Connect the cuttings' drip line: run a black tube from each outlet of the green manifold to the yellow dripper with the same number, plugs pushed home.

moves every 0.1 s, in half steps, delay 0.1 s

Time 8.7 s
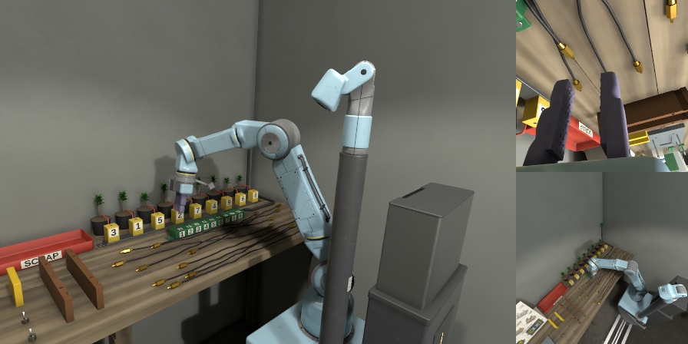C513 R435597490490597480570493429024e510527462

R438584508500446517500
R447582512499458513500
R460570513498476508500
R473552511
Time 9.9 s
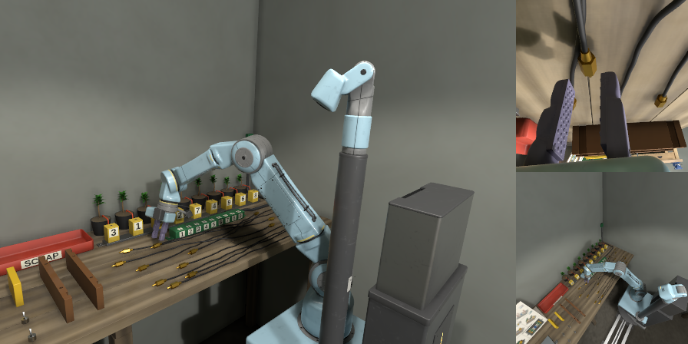C513 R422619491480593470584500445021e497537472

R498512497485524510500
R498512497490516507500
R498514494495508503500
R502516492
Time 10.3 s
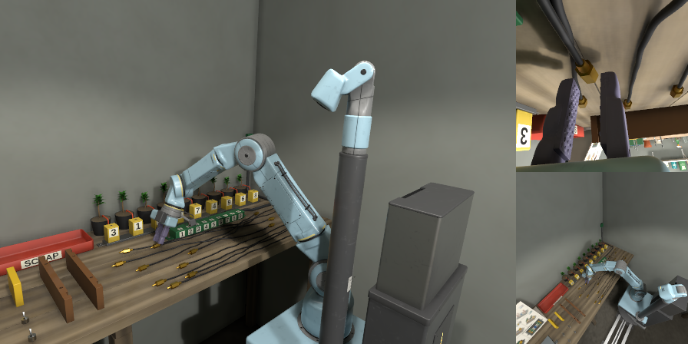C513 R421622490471589466576500435019e498536474

R508510490e500498490
R511506488
R510506490
R507508496
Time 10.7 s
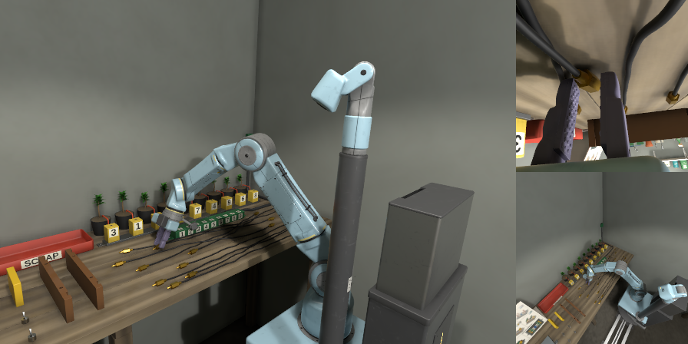C513 R423624488471589466576500435019e499536472

R503506498
hold
hold
R500500500500500500480
hold
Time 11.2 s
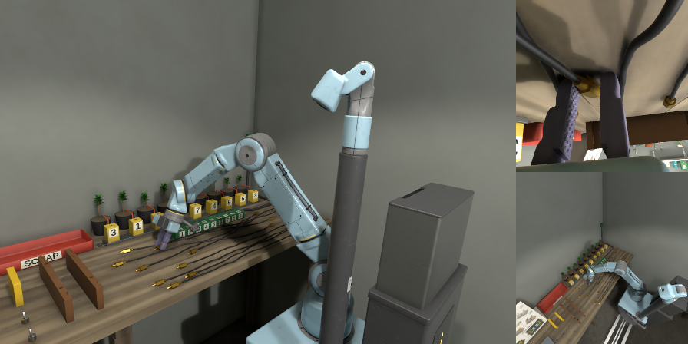C513 R423625488471589466576500435020e499536472

hold
hold
hold
hold
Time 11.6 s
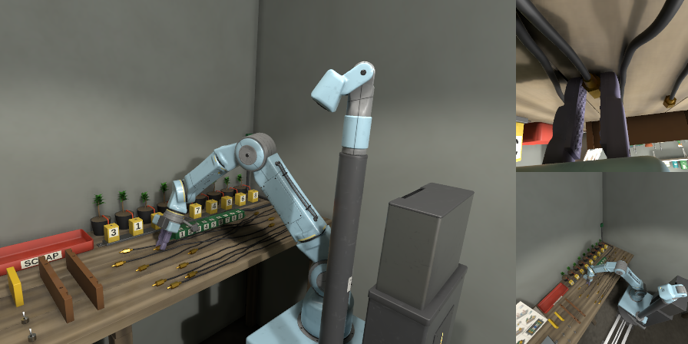C513 R423625488471589466576500435013e499536472

hold
hold
R502476506504500499500
R503452515511498498500
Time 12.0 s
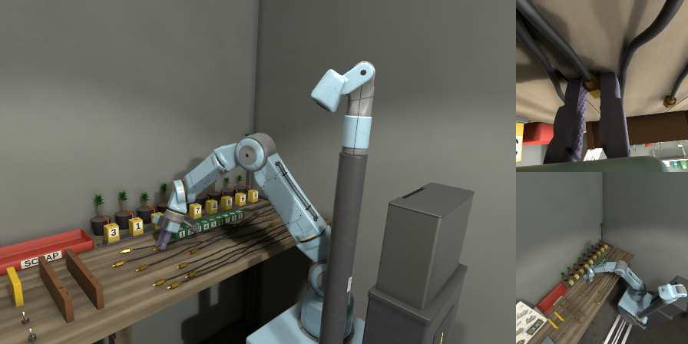C513 R424623488471590467576500435013e500535472

R504444531524492493500
R507452546535490488500
R509452552540488485500
R508454555539488483500
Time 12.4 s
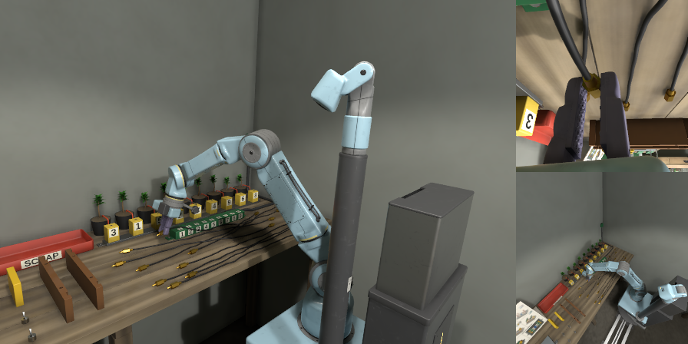C513 R425611497479597487580510441013e502532467

R508454558539488483500
R509454557538486481500
R510458558540486480500
R508464562540486480500
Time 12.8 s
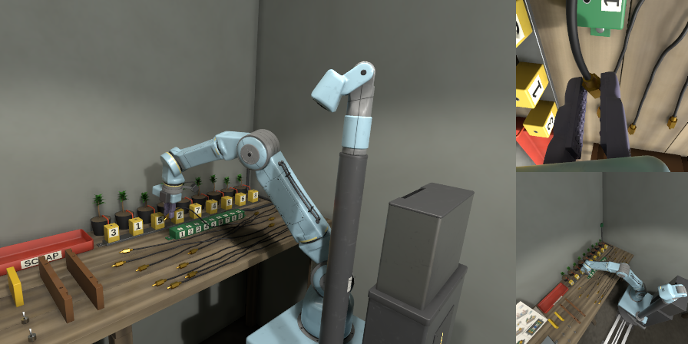C513 R427602510492599515587514453013e500533463

R509472566540486480500e476514482
R508480569540486477500
R509488571541488479500
R510494575541488479500
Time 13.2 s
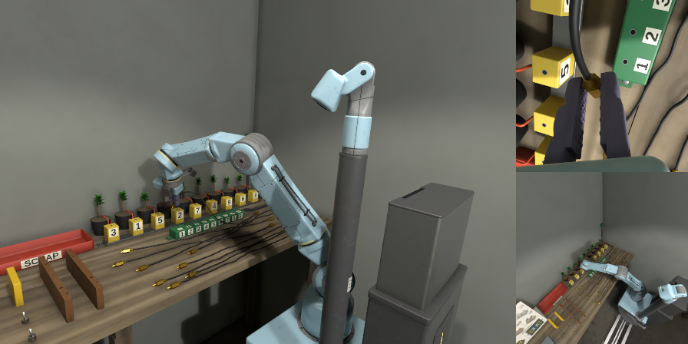C513 R428597525503590544593513467013e495536460

R510494575544488480500
R510496575545490481500
R510494575545490481500
R509496574544492480500
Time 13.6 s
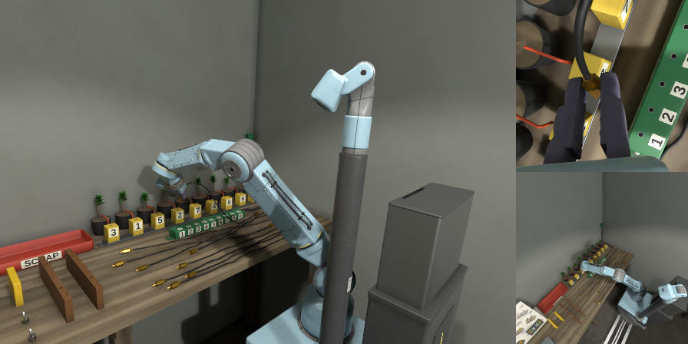C513 R430596542510569571597508478013e489541458

R507508568540492477500
R506520559536494478500
R507530553523498484500
R505534540
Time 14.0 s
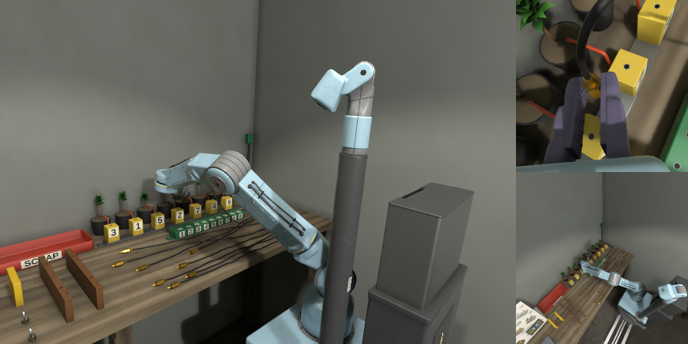C513 R431599556516547587599499483013e479551457

R505522525502500499500
hold
hold
hold
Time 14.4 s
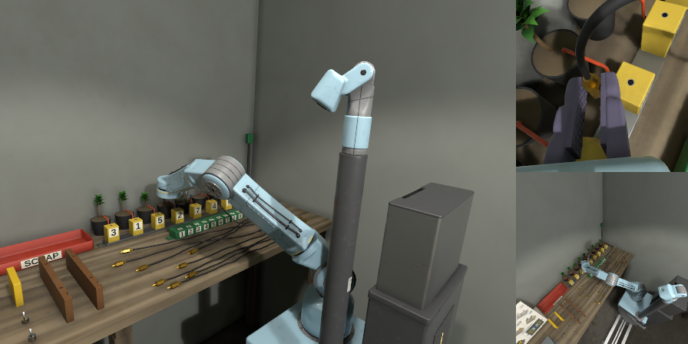C513 R432602559516546587599499483013e478553459

hold
hold
R516502502
R529504504
R535504505503500501500
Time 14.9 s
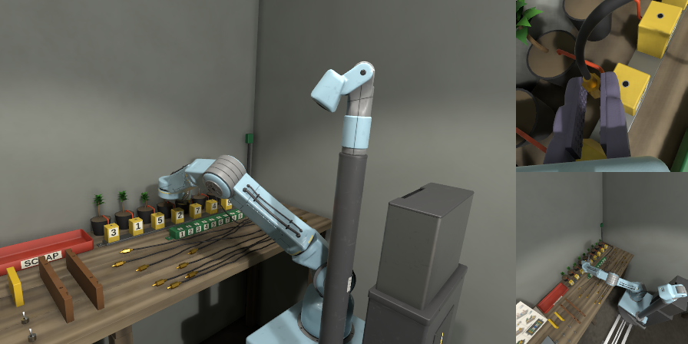C513 R435602559516546587599499483013e479551458

R531506506
R519508504
R508510502
R502514499
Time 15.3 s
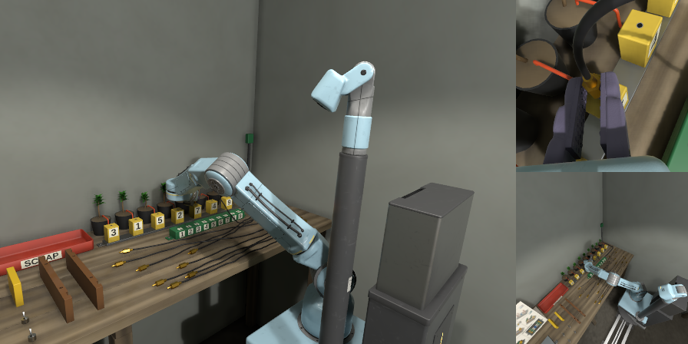C513 R440604560516545588599499483013e480550457

R500516500
R500518500497500499500
R500524500496500501500
R500532500
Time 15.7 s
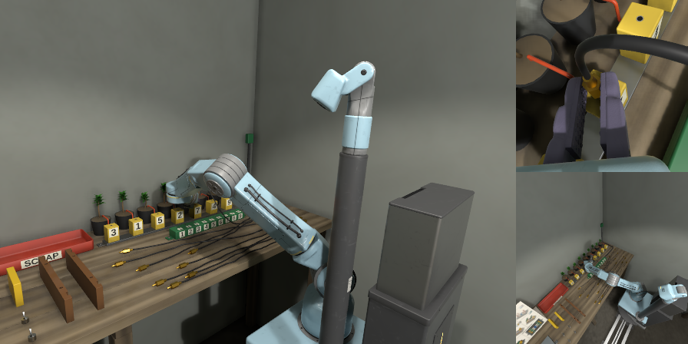C513 R440607560515546588599500483013e479551457

R500536500494500499500
R501538502
R501534502
hold
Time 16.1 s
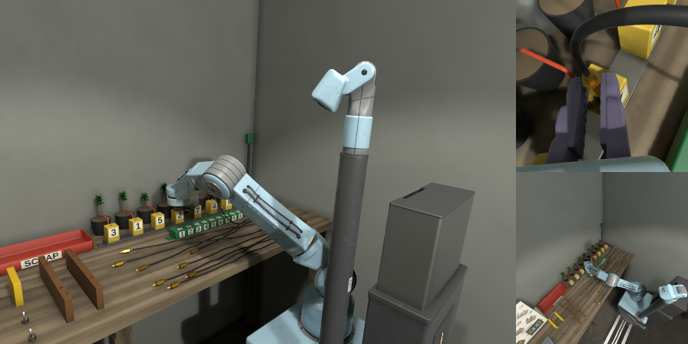C513 R440609560515545588599500483011e478552457

hold
hold
R503514501496502498500e496506501
R503502501498502497500e498502497
R503498501
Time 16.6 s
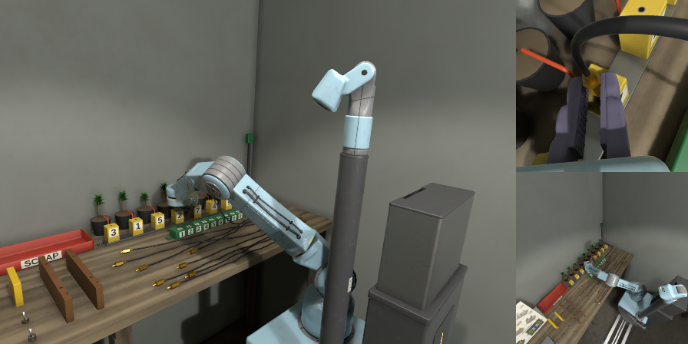C513 R440609560515545588599500483011e478553456

R503498501499500498500
hold
R503496501
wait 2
R503498501
R503500501500500500512
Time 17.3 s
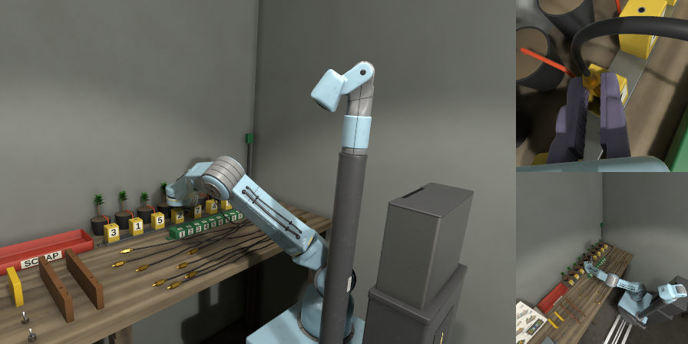C513 R440609560515546588599499483011e478552456

hold
hold
R500502500
R499498496
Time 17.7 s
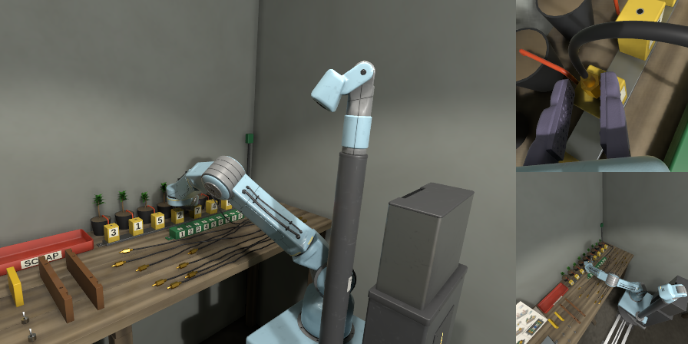C513 R440608560515546588599499483024e478552456

R500482478
R501460458
R500428450499502503500
R501404456499504506500
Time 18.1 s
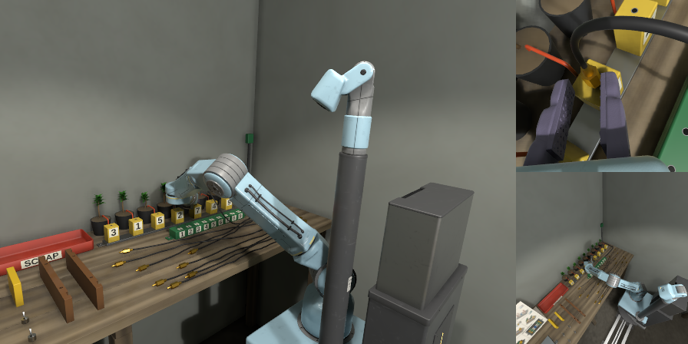C513 R440602554515546588599499483024e483546451

R515392465500510514500
R531394471501516523500
R553404471502526535500
R572422468501536548500
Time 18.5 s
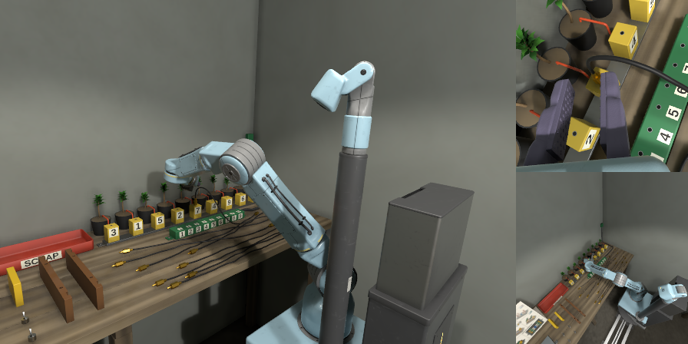C513 R445579546517548586596513474024e496534447

R584456470502542557500
R592482472504548560500e564462473
R591498477504550560500e559468477
R589504485505550562500e560470486
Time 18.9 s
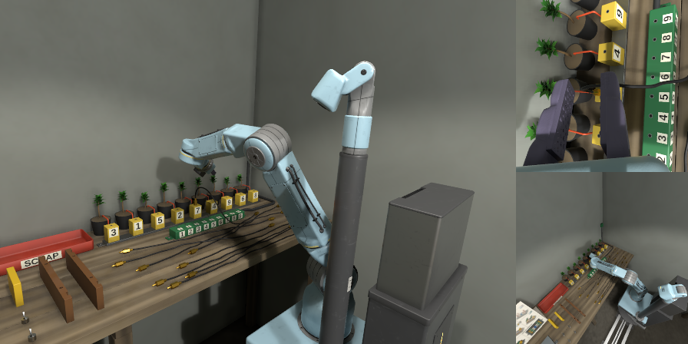C513 R464570540522555580569550447024e511525443

R588508501505552562500
R584512513506554559500
R581518530507556556500
R578520544508558555500
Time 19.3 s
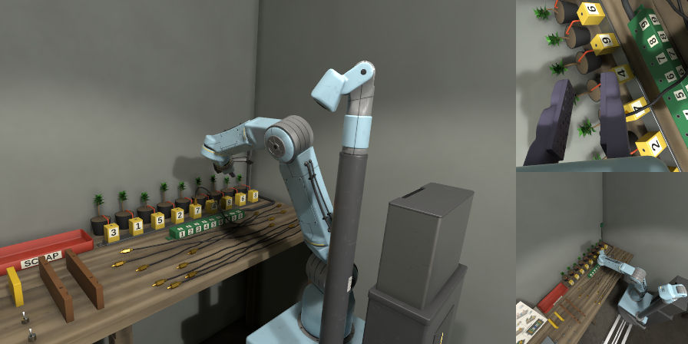C513 R482572542525564573515572432024e521521444

R576522552509558552500
R576522552509560552500
R575522553510560551500
R573520554511560548500e478510535
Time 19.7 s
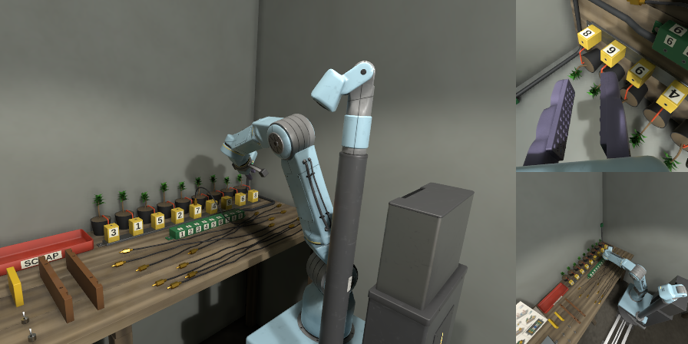C513 R499577553529571564456570443024e520521451

R574522556511562545500
R570522554510564544500
R566530552512564543500
R557540548513564540500
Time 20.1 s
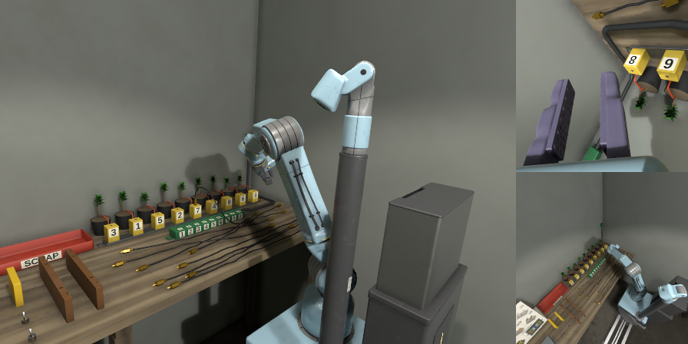C513 R515582566532577555415549481024e514525461

R545550545513566537500
R538562545513570537500
R525572541514568534500
R520582540514568534500
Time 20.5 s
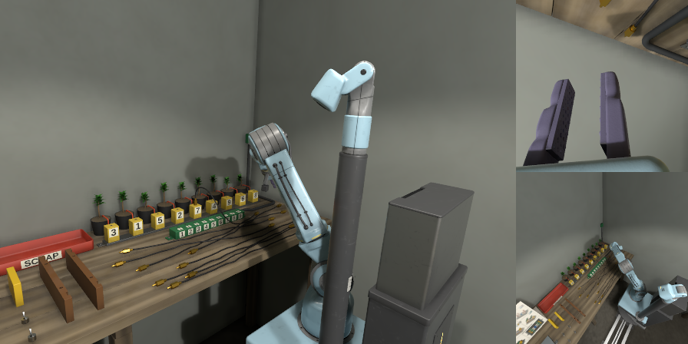C513 R524594576535582544408522533024e504533476

R515586540512560528500
R515584540510550522500
R512574535505528514500
R510554525502508506500
